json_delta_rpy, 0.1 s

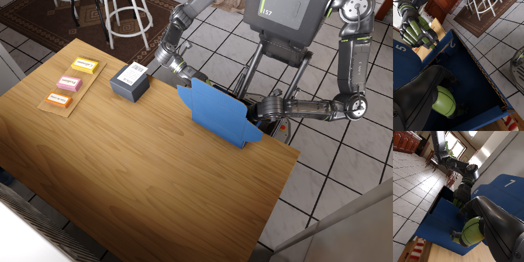R 393 -121 83, 4 47 -88, 9 88 47, 20, tips 15 23 124, 15 73 126, 6 43 74, -10 40 66, -21 39 59. L 411 35 18, 9 0 -100, 3 100 0, 30, tips 15 -16 124, 15 -78 125, 6 -44 74, -10 -40 66, -22 -39 59. Base. Camera 981 212 918, -44 -28 -85, -54 84 0

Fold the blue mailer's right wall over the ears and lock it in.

{"right": {"position": {"x": -0.1, "y": 0.9, "z": -1.8}, "rotation": {"roll": -4.1, "pitch": 0.4, "yaw": 0.0}, "grip": 0.22}, "left": {"grip": 0.27}}
